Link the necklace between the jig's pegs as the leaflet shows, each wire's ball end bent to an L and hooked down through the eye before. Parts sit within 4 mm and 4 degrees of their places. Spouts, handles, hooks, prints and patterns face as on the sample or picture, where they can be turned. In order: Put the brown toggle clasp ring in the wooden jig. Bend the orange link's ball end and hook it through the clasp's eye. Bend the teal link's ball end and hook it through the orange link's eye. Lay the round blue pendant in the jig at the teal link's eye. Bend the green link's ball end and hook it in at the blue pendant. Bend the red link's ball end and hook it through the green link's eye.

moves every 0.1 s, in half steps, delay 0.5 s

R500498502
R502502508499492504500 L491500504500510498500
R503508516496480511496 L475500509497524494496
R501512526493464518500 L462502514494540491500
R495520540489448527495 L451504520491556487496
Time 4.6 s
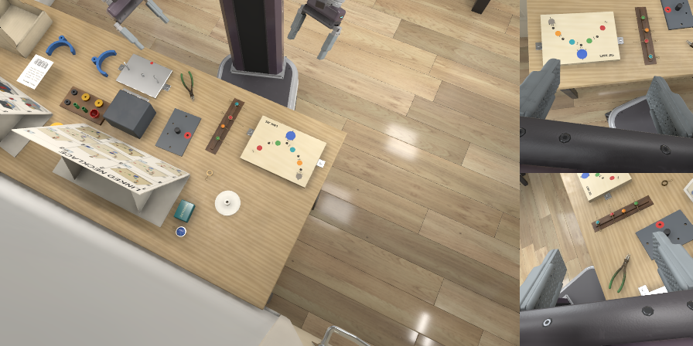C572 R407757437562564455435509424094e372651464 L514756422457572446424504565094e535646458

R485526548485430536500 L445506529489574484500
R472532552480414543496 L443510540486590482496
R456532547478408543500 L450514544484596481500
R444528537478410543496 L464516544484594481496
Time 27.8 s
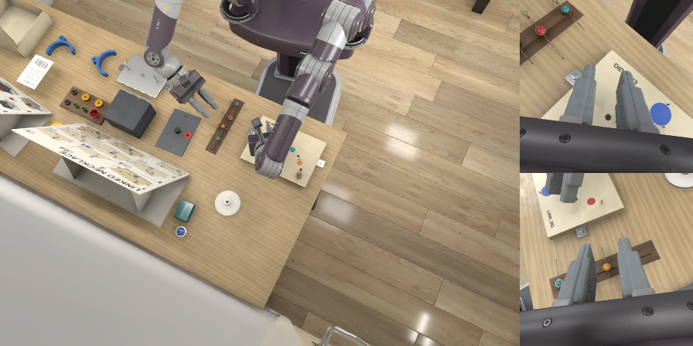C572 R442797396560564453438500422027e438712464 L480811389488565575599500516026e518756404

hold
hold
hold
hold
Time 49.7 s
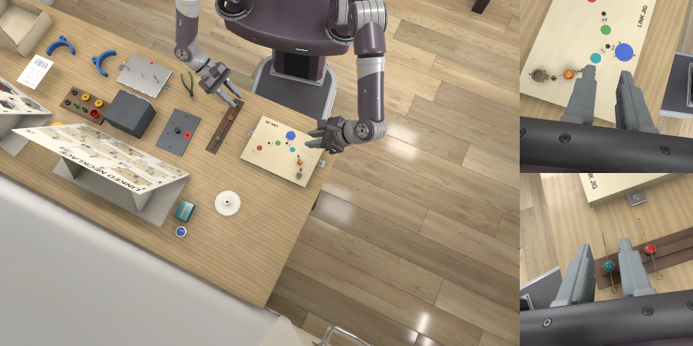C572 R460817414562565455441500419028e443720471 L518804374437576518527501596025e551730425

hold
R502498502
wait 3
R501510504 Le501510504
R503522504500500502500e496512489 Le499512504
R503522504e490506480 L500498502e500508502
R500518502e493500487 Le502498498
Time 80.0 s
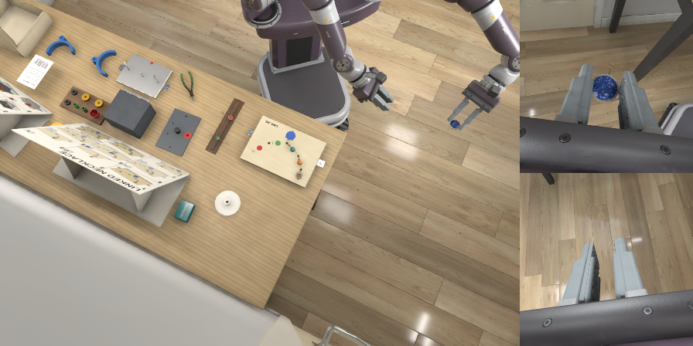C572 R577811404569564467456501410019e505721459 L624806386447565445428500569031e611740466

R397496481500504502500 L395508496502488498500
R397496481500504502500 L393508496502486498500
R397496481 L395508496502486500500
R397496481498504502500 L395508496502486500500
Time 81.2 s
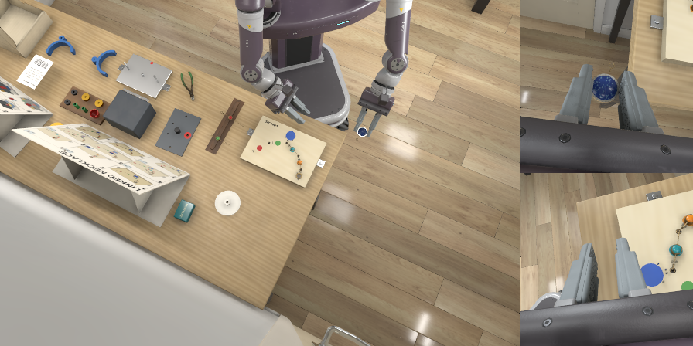C572 R509809393566565462450501413025e475715455 L554813382470569434409500542031e570730474

R397496481498504502500 L396494508493488503500
R399496481498504502503 L402494509491488504500
R400494481500504502500 L428504508493492503500
R402494480500504502500 L454516507494496503500
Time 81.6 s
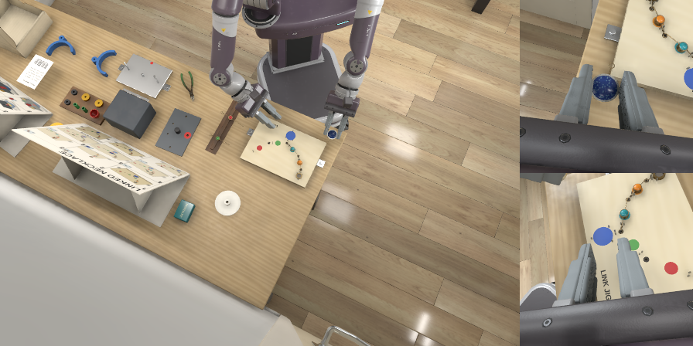C572 R486808390565565461448501415025e464716452 L531815382478570432405500531031e559734474

R422496485 L478512502496498501500
R445496490 L492506502
R471496496498502502500
R489498498
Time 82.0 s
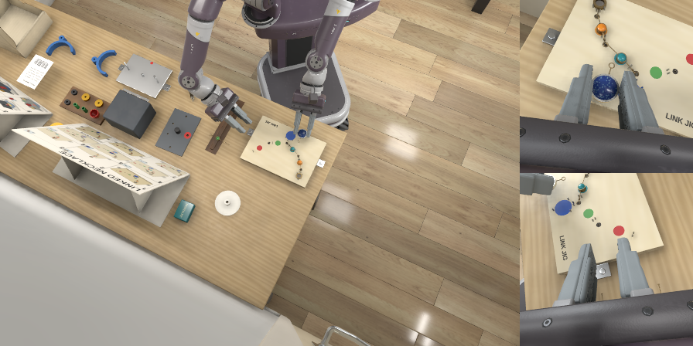C572 R463807386564565459446500416028e452720449 L508815383483566426402500522031e549741476

R498498500500502500500
hold
L500498502
hold
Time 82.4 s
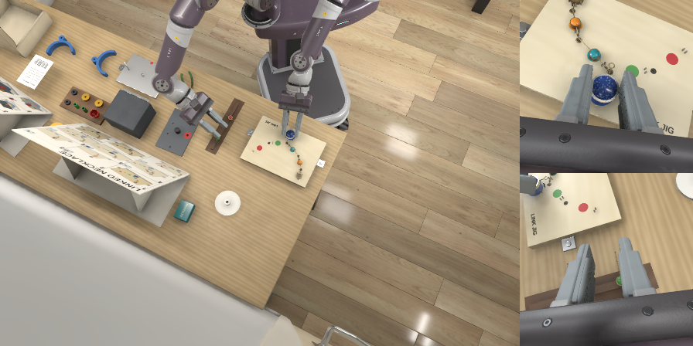C572 R448807383563566459445500416028e446724448 L504818384484564425402500521031e547744476

hold
hold
R504498501 L503498504
L505498503
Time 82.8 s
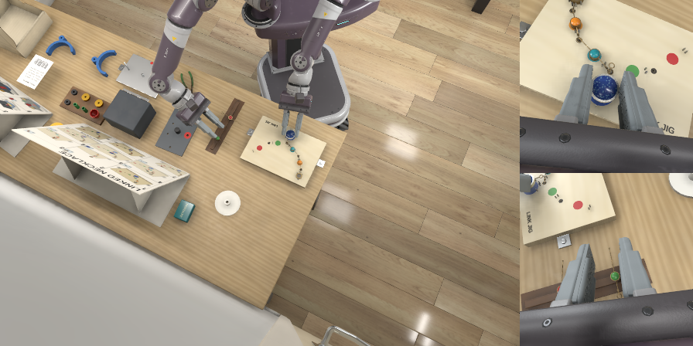C572 R447807383563566458444501417028e446724448 L504818384484564425402500521031e547744476

R505496503
R503496504
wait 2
L500502502500506500500
L501508504502512500500
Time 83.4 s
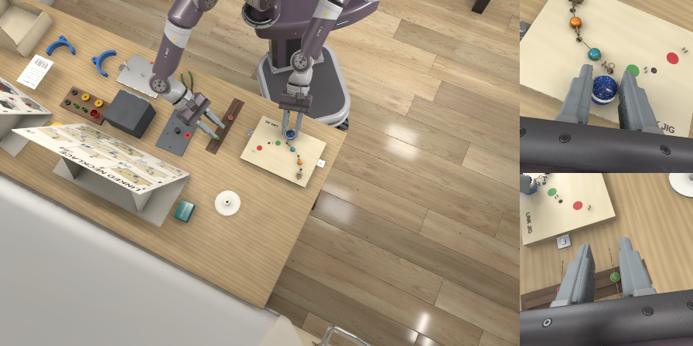C572 R448807383563566458444500417028e446724448 L504818384484564425402500521031e547744476

L503508504502510500500
L501506504
L500506502
L500504502
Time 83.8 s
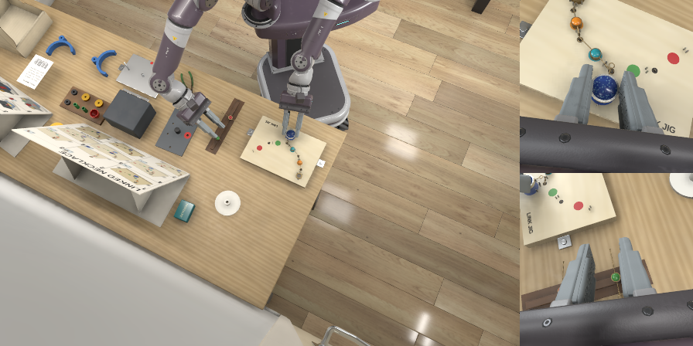C572 R448807383563566458444500417028e446724448 L504818384483564425403500523031e547744476

L502502502
hold
hold
L500500502
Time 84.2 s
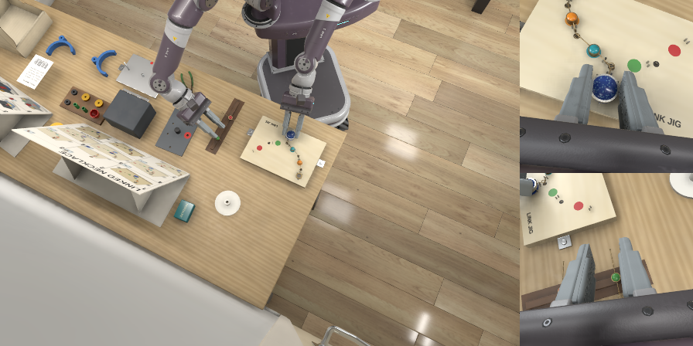C572 R448807383563566458444500417028e446724448 L504820384480565427404500527031e548745475

hold
hold
R496536499 L501500504500500500510
R489568498498500498500 L501498504500500500507
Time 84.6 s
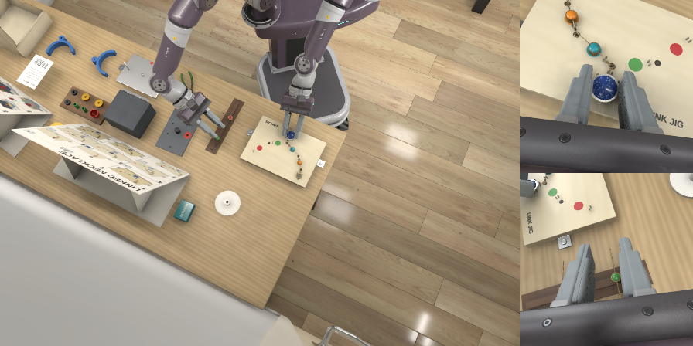C572 R448807383563566458444500417028e446724448 L504821384480565427404500527031e548746475

R492552500 L500486500
R496518503 L502472502500502500500
L505466503500512500500
R503496504 L502466502502522498500
L502476500502530498500
L502484502504534497497
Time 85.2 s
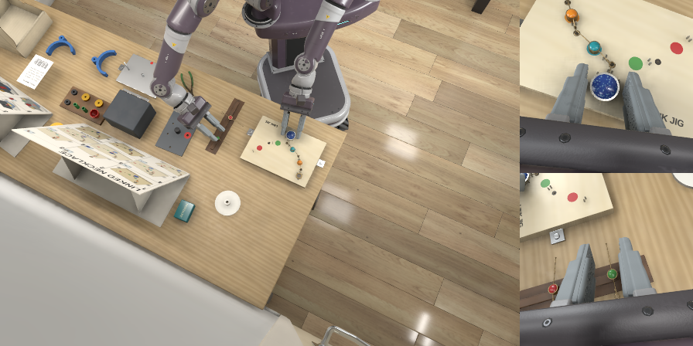C572 R446816383564565458444501417028e442731444 L504820384480565427404500527038e548745475

L504488501504534497500
L505490503502536498500
L503488504502536498500
L503488504504534497500
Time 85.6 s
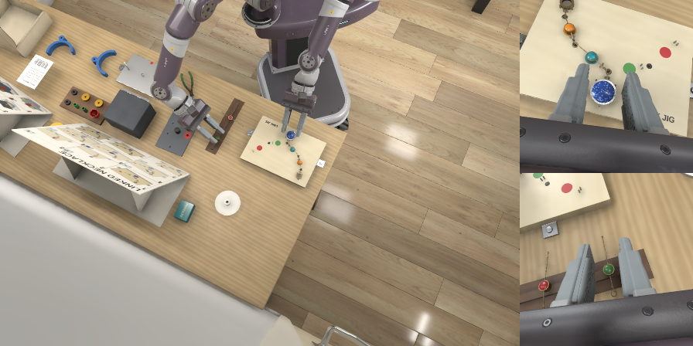C572 R446817383563565457444500417028e442731444 L504814384472566430408501538038e551737474

L505490505504534497500
L507490505502534498497
L505488505502536498500
L505488505502536498500
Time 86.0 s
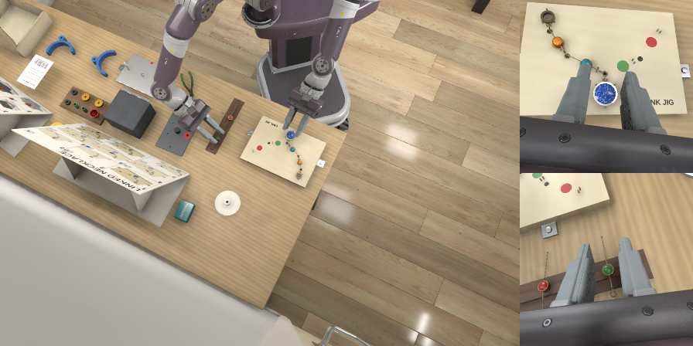C572 R446817383563565457444500417028e442731444 L505811384456568441421503562035e554730468

L507490503504534497500
L507488503504534497497
L507488505502536498500
L507488505502534498500
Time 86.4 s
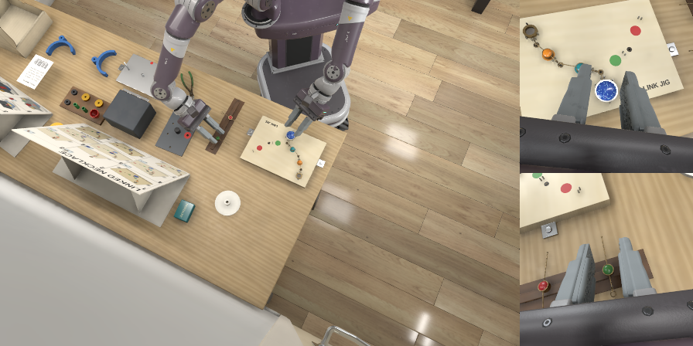C572 R446817383563565457444500417028e442731444 L505809384444570456440503580032e556728462

L507490505502534498500
L507490507502536498500
L507488507502536498500
L509488504501534496497
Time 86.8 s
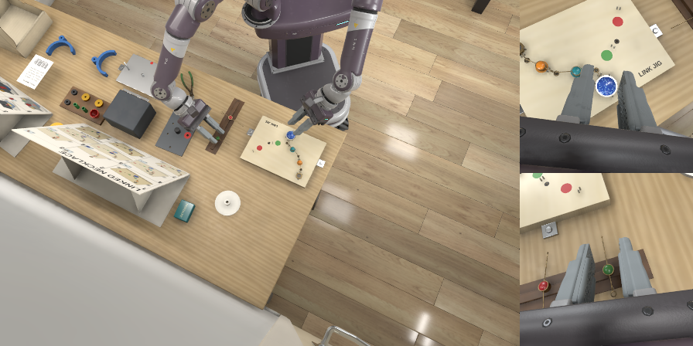C572 R446817383563565457444500417028e442731444 L507807385436572474465502594029e559729456

L507492505502526498500
L505494503502516500500
L505496503502508500500
L503496504500504500500
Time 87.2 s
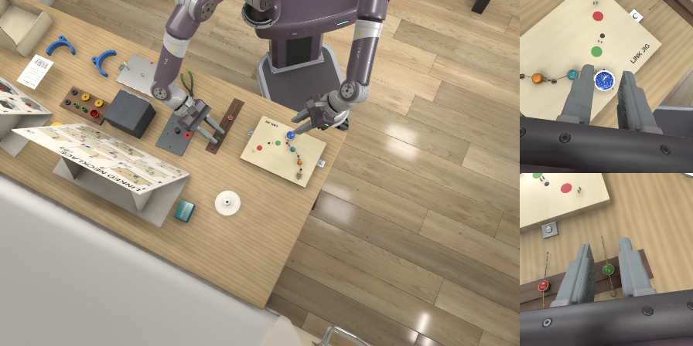C572 R446817383563565457444500417028e442731445 L508805386433574493491502600029e560733450

hold
hold
hold
R501510506
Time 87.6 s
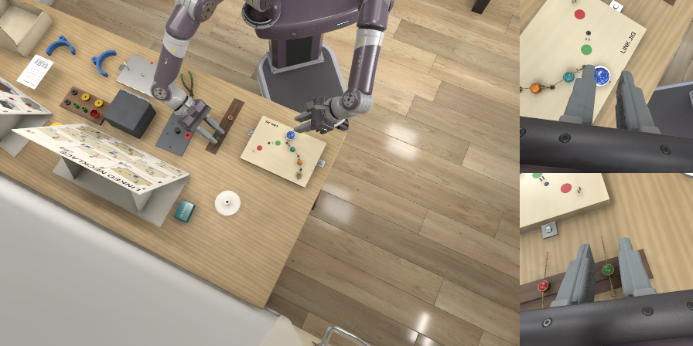C572 R446817383563565457444500417028e442731445 L509804386434575505508501600026e560736447

R502522508
R502524508
R501518504500500502500
R500510502
R500504502
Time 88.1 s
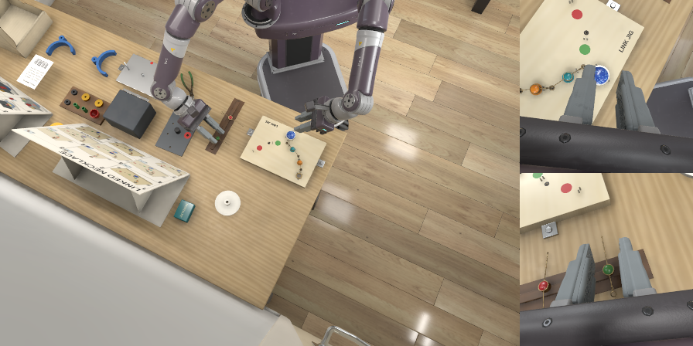C572 R446817383563565457444500417028e442731444 L510804386435575506510500600026e560736446

hold
hold
R500500502500500500471
hold
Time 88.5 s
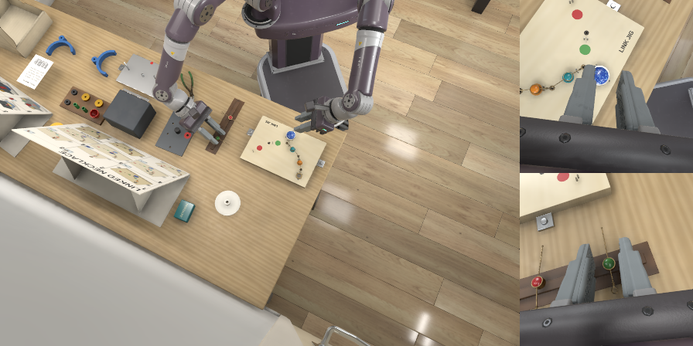C572 R446823384563565458444500417028e441734443 L510804386435575506510500600026e560736446

hold
R502500502
hold
hold
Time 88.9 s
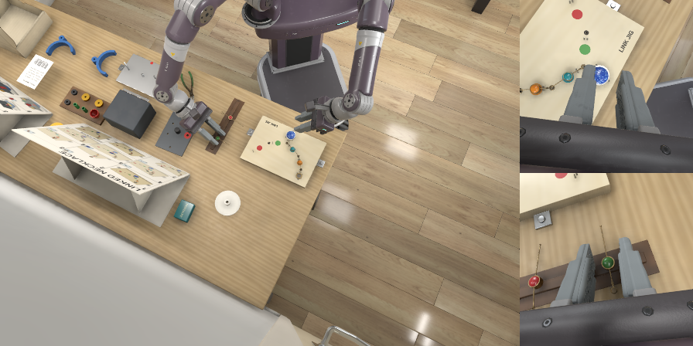C572 R446823384563565458444500417014e441734443 L510804386434575506510500600026e560736446

R502486502
R507474503
R523460504500494502500
R546452507501488506500
R569456509502484508500
R585462510502480510500
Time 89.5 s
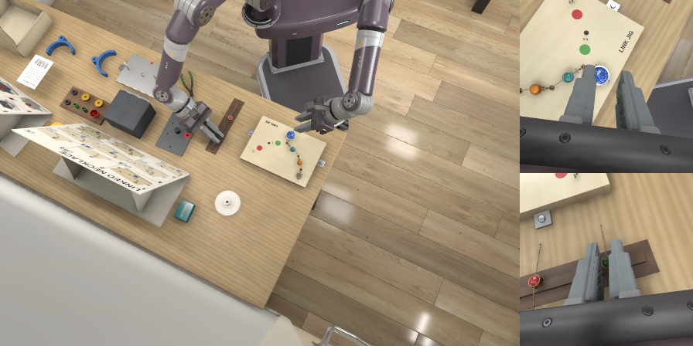C572 R446822384563565457444500417012e441733444 L509804386435575506510500600026e560737446

R594466510502478510500
R592468511504478509500
R590468511504478509500
R592466511502478510500
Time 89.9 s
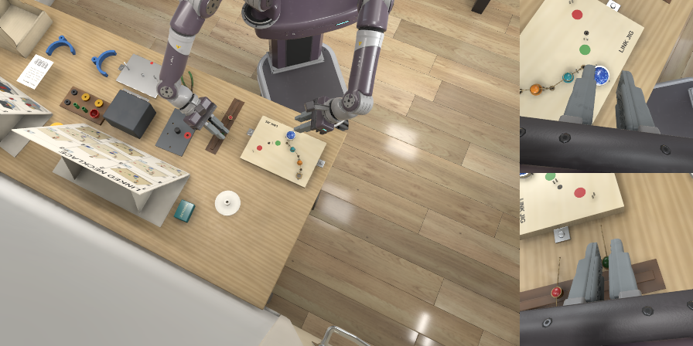C572 R455814384563568463450499413012e449725446 L510804386435575506510500600026e560736446

R592466511502478510500
R587468509502478510500
R569474507502482508500
R548480507503488504500
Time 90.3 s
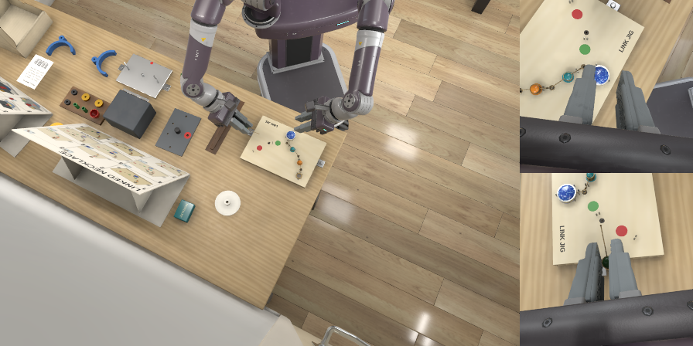C572 R475807386562574475465497406012e462717447 L510804386435575506510500600026e560737446

R527488505502494502500
R511494504
R505498503
hold
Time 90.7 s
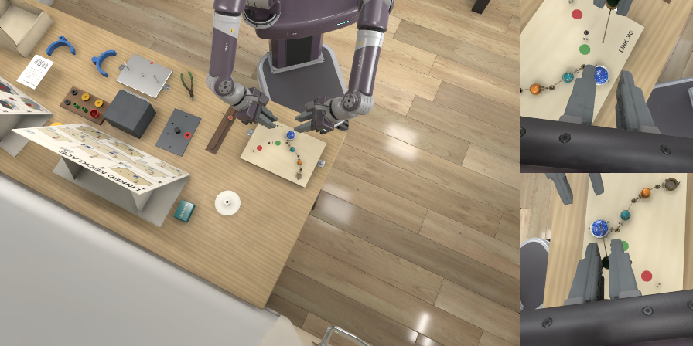C572 R493800387559580485480496402012e472712449 L510804386435575506510500600026e560736446

hold
hold
L492498502497502496496
L484498501497502493491
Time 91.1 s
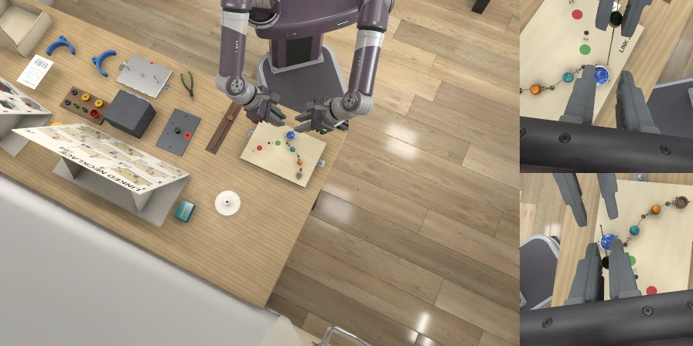C572 R497799387559580488483497402012e474711450 L510804386435575506510500600026e560736446

L482498503497500493500
L486496503497500494500
L492496502
L496498503500500498500
L498498502500500498500
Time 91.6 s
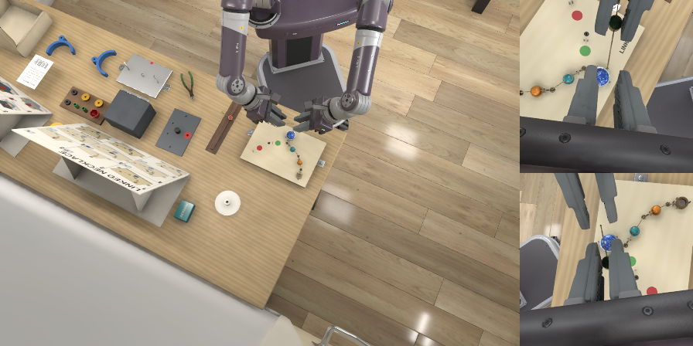C572 R497799387558580488483497402012e474711450 L508804386437577506510501599017e558736447

hold
hold
L501498504500500500484
hold
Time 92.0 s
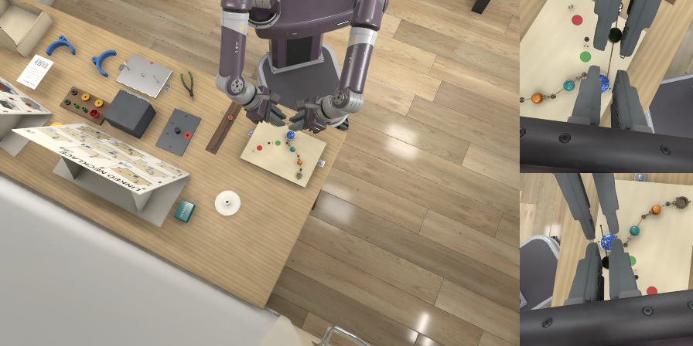C572 R497799387559580488483497402012e474711450 L505804386439579505511502599017e556736447

hold
hold
R500498502500500498500 L502498502498500502500
R500500502498500490500 L500500502500500510500
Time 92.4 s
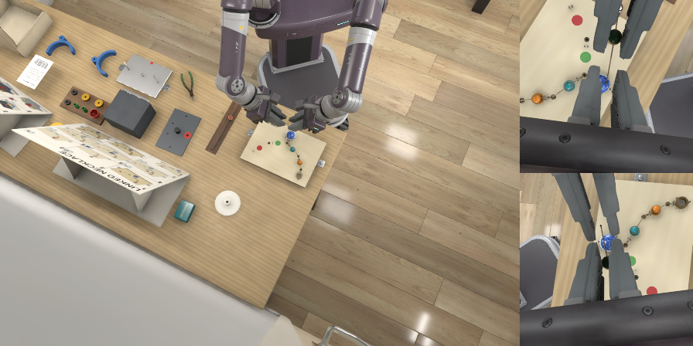C572 R497799387559580488483497402012e474711450 L505804386440580505511502599002e556736447

R500500502497500482500 L500500502501502518500
R500502502497500476500 L498500502503502526500
R498504502498498470500 L498502502504500532500
R498504502498498468500 L496502503503500534500
R500504502498500468500 L498500502502500532500
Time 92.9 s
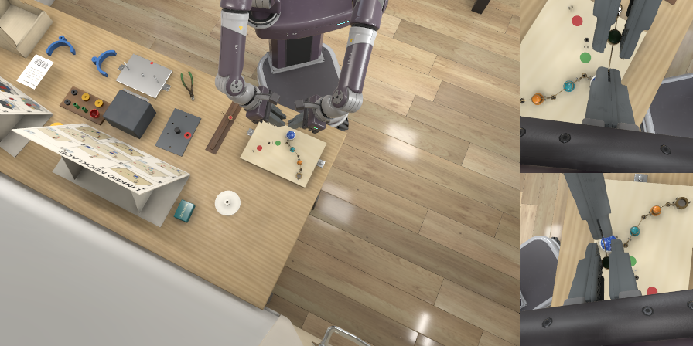C572 R497799387561578487483498402012e473712449 L505804386437577505510503599001e557736447

R501504504495500466500 L499498504503500534500
R500504502495500466500 L497500505503502534500
R500504502497502466500 L496500503503502534500
R500506502497500466500 L496500503505500534500
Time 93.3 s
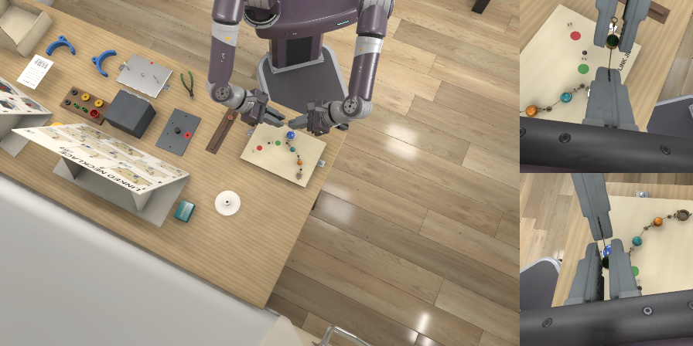C572 R496800387577562487483499401012e467718444 L504805386421561507511502599001e561742444

R502506502495500466500 L496500503505500534500
R502504502496500468500 L498498502503500534500
R502502502497500472500 L498498502502500530500
R503502504498500478500 L501498504502500522500
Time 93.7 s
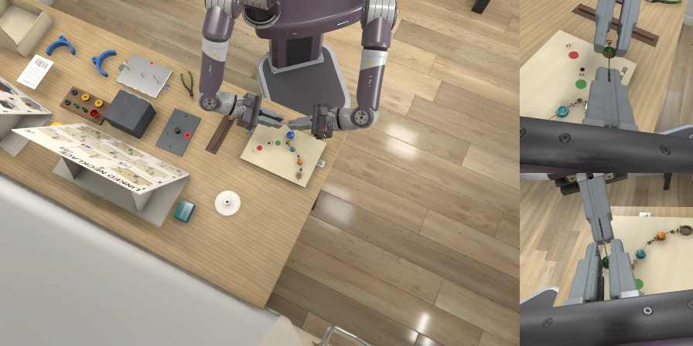C572 R496802387591539485483501401012e461727438 L503805387408538509511503599001e564750441

R503500504500500488500 L501498504500500512500
L500498502499500504517
R500498502
hold
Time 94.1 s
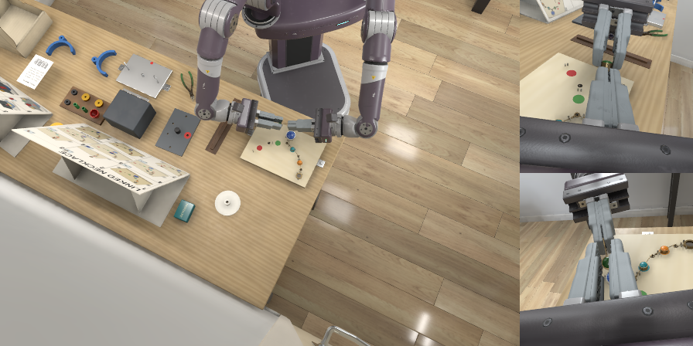C572 R496803387598515484484502401012e456737433 L502805386402514510511502599001e565760439

hold
hold
hold
L503498504499500494500
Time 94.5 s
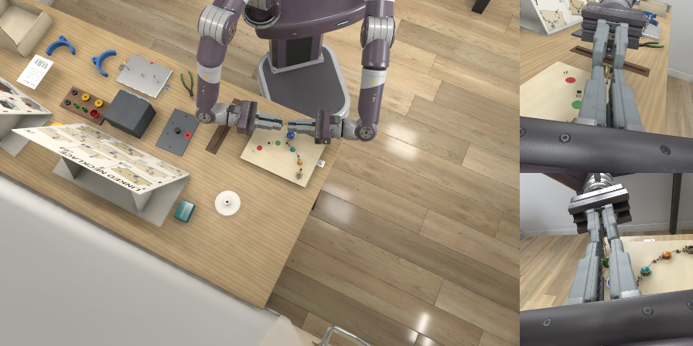C572 R497803387598510484484502401012e455740432 L502805386401509510511503599018e565763438

L503498504500500488500
L502498502500498490500
L500498502499500494500
hold
hold
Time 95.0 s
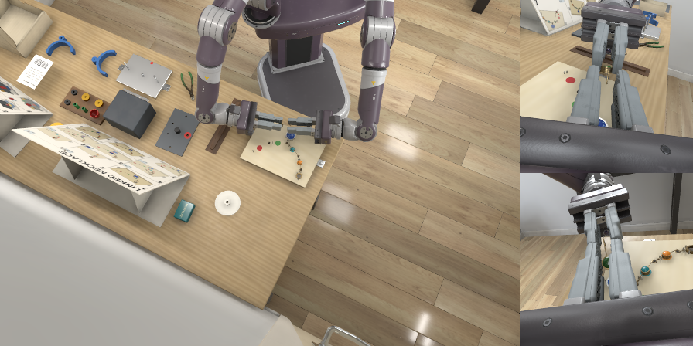C572 R496803387598510484484503401012e455740432 L502805387401511510511503599018e566762438

hold
L502498502500500500482
hold
hold
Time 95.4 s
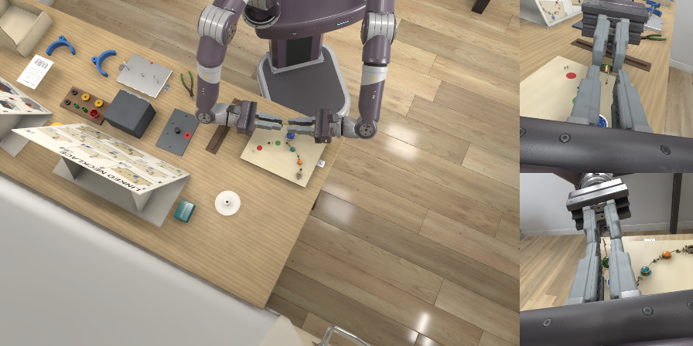C572 R496803387598510484484502401012e455740432 L502805386402516510511503599018e565759439

L501498504
hold
hold
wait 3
R500498502500500502500 L502498502500500498500
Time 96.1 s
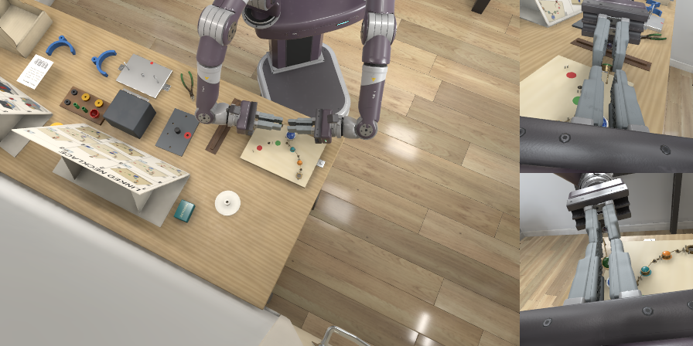C572 R496803387598510484484502401012e455740432 L502805386402516510511502599001e565759439

R500498502501500504500 L502498502499500496500
R500498502501500504500 L503498504499500496500
hold
R500496502498500502500
L502498502498500498517
R500498502
L500496502500500500500
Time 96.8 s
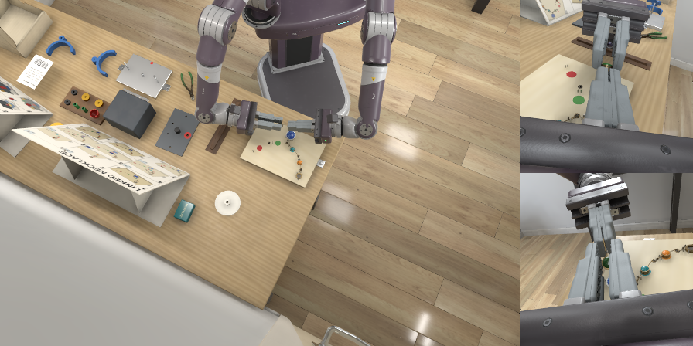C572 R496803387598512484484503401012e455739432 L502805386402518510510502599000e565758439

hold
hold
hold
L513496502500500498500
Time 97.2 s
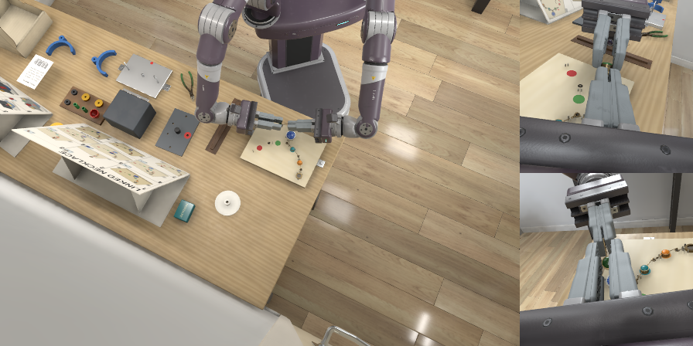C572 R496803387598513484484502401012e456739432 L503805386402519510510503599018e565758439

R500498502500500502500 L523496504499500496500
R502502498502498510500 L533496514500500492500
R503508493501496518500 L539496531501500485500
R502512489501496526500 L534496550500500480500
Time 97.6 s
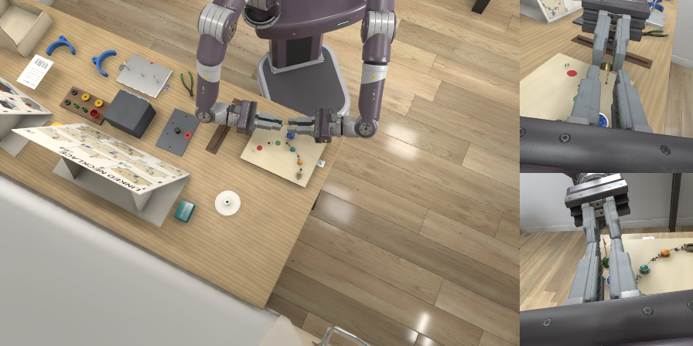C572 R496803387598513484484502401012e456739432 L502805386402519510510503599018e565758439

R500516488503496534500 L527498564499500476500
R499518486503496538500 L519500557500502480500
R501518484501496538500 L514500542501502485500
R499518482501496536500 L509500523500502492500
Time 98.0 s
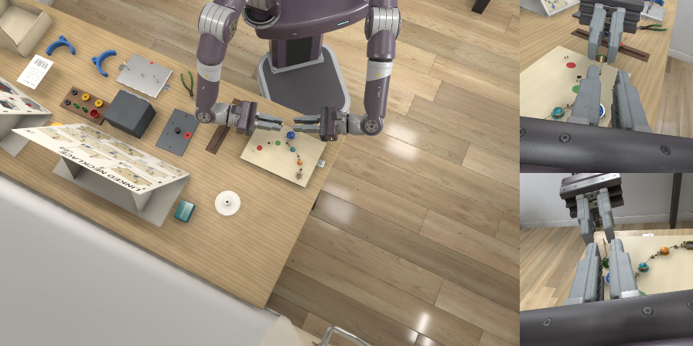C572 R496805386597520486485502401012e456737432 L509805389404525509510502599018e568752441

R499518484503496536500 L504500511499502496500
R500522488501496528500
R499524494500498518500
R500518498500500512500
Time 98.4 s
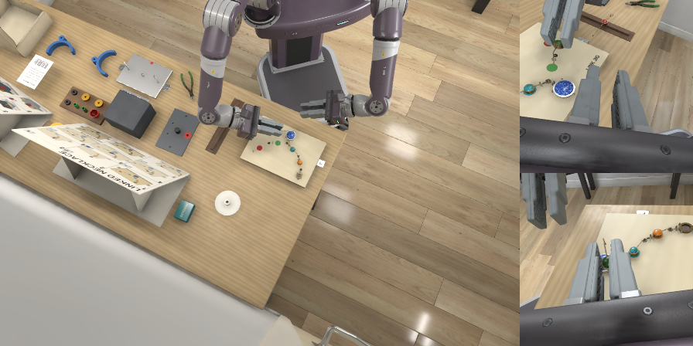C572 R496809383589545490489501401012e461732433 L513805400408539509510500600018e569740449

R500508500
hold
hold
hold
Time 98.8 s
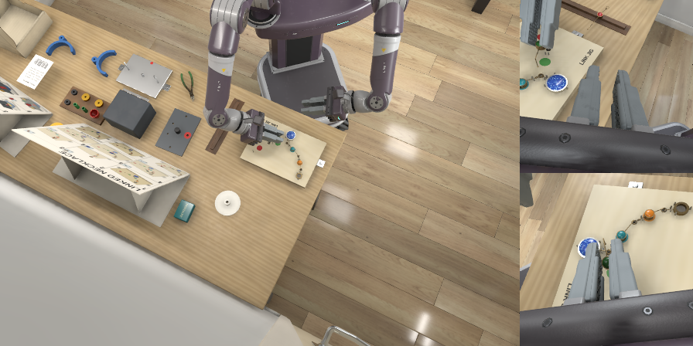C572 R496814380577563493491500400012e465730432 L514805401409541509510500599018e569739450

R503504504
R501508506
R501508504
R501506504
R502504502
R502504502
